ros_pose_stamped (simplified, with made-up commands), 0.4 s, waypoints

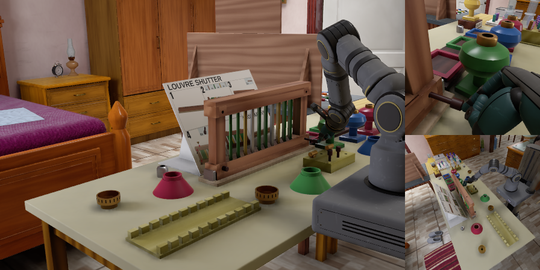R 463 -410 47, 62 -1 -78, -3 -100 0, 0, tips 17 37 67, 14 43 105, 5 37 62. Base. Camera -262 1007 479, 64 -72 -25, -75 -66 -3
pose: {position: {x: 0.4628, y: -0.4096, z: 0.0467}, orientation: {x: 0.944, y: -0.014, z: 0.331, w: 0.003}}
gripper: {position: 0.0000}
thumb: {thumb_x: 0.0175, thumb_y: 0.0371, thumb_z: 0.0673}
index: {index_x: 0.0139, index_y: 0.0429, index_z: 0.1054}
middle: {middle_x: 0.0053, middle_y: 0.0368, middle_z: 0.0624}
base: {forward: 0.0000, left: 0.0000, turn_left: 0.000}

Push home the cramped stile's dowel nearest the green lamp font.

pose: {position: {x: 0.4764, y: -0.4054, z: 0.0485}, orientation: {x: 0.941, y: -0.005, z: 0.339, w: 0.000}}
thumb: {thumb_x: 0.0179, thumb_y: 0.0375, thumb_z: 0.0680}
index: {index_x: 0.0153, index_y: 0.0361, index_z: 0.1038}
middle: {middle_x: 0.0053, middle_y: 0.0368, middle_z: 0.0623}
base: {forward: 0.0005, left: 0.0000, turn_left: 0.000}
